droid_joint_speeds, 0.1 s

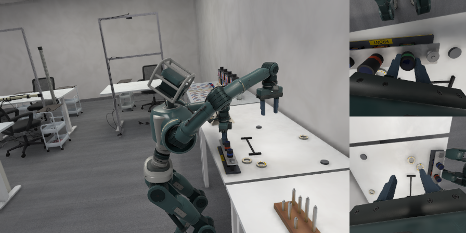R joints 142 29 -127 65 -48 102 109, 499 -244 329, 1 1 -100, -99 -13 -1, 55. L joints 89 16 -79 114 -86 101 -104, 330 -1 91, 0 0 -100, 38 92 0, 32. Torso joints 319. Base. Camera 13 -1384 747, 2 95 -32, 99 -6 -11

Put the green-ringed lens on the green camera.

[0.01, -0.13, 0.03, -0.32, 0.04, 0.20, -0.11, 0.50, 0.39, 0.03, -0.12, -0.06, 0.33, -0.15, -1.92, 0.75, -0.078, 0.000, 0.000, 0.00]
